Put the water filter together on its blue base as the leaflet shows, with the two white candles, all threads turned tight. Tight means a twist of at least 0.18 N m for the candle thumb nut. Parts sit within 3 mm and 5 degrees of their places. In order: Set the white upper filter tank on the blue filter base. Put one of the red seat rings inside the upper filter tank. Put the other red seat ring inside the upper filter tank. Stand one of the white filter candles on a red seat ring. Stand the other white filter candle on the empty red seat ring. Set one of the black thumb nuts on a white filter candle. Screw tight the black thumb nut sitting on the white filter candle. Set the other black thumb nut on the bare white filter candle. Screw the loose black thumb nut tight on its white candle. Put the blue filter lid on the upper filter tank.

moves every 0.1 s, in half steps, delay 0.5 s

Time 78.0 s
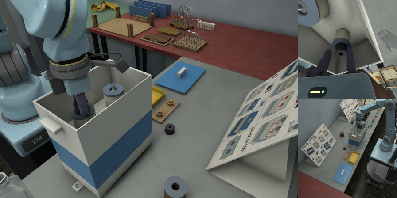C538 R465574330500600499553499415041e407480369

R505502517500394500500
R501500516500394500500e491498496
R497500517500398500500e489498496
R493500516500398500500
R491500516500398500500
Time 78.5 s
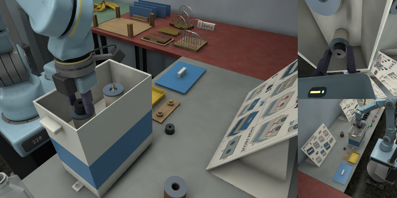C538 R468574332501600500593499464041e407480368

R488500512498400500500
R487500509498402500500
R485500507500402502500
R485500505500404502500
R486500503500408500500
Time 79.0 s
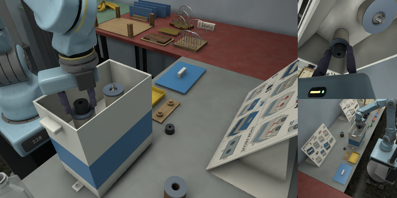C538 R467574337501600500581499558041e405479368

R485500499500406500500
R485500495500406500500
R484500493500406500500e485500497
R486500491500404500500
R488500488500404500500
